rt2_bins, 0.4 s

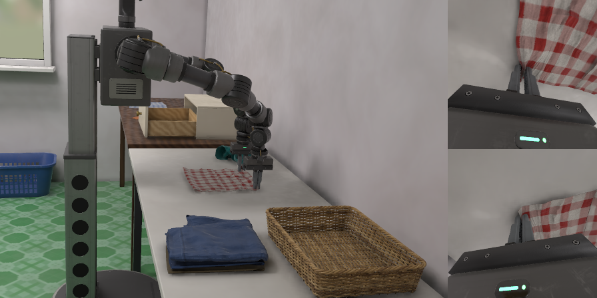R 580 -96 14, 0 0 -100, -100 0 0, 3. L 578 145 14, 0 0 -100, -100 -1 0, 10. Base. Camera -26 -2016 666, 22 94 -24, 97 -22 6

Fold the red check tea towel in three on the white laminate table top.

0 126 128 131 127 126 128 247 127 127 131 128 128 128 237 128 128 128
